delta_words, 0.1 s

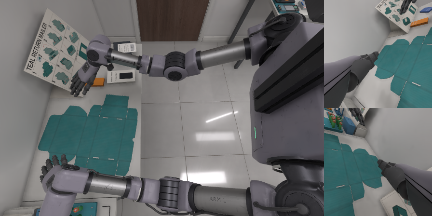R -312 700 425, 0 100 0, -82 0 -58, 29, tips 55 104 74, 30 143 97, 5 154 102, -20 145 97, -44 122 85. L -338 700 15, 0 100 0, 82 0 -57, 29, tips 55 -104 74, 30 -143 97, 5 -153 102, -20 -145 98, -44 -119 89. Base. Camera 1667, 3 91 40, 100 -3 0

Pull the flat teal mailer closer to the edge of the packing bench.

R down 21 open 1i500500500m500500500r500500500l500500500 L down 20 close 1t501500500m500500500r500500500l500498498
